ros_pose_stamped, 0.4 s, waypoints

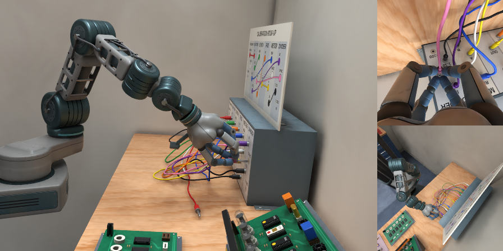R 596 -225 138, 75 -8 -66, 65 33 69, 10, tips 0 -19 156, 18 0 156, 0 10 153, -12 0 153. Base. Camera 87 -1054 447, 40 89 -23, 92 -39 6
pose: {position: {x: 0.5961, y: -0.2246, z: 0.1382}, orientation: {x: 0.542, y: 0.732, z: 0.206, w: 0.357}}
gripper: {position: 0.0102}
thumb: {thumb_x: 0.0000, thumb_y: -0.0195, thumb_z: 0.1563}
index: {index_x: 0.0179, index_y: 0.0000, index_z: 0.1557}
middle: {middle_x: 0.0000, middle_y: 0.0097, middle_z: 0.1529}
ring: {ring_x: -0.0117, ring_y: 0.0000, ring_z: 0.1532}
base: {forward: 0.0000, left: 0.0000, turn_left: 0.000}

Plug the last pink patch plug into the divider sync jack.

pose: {position: {x: 0.6071, y: -0.2288, z: 0.1381}, orientation: {x: 0.540, y: 0.734, z: 0.206, w: 0.358}}
gripper: {position: 0.0000}
thumb: {thumb_x: 0.0000, thumb_y: -0.0118, thumb_z: 0.1526}
index: {index_x: 0.0081, index_y: 0.0000, index_z: 0.1512}
middle: {middle_x: 0.0000, middle_y: 0.0059, middle_z: 0.1509}
ring: {ring_x: -0.0083, ring_y: 0.0000, ring_z: 0.1517}
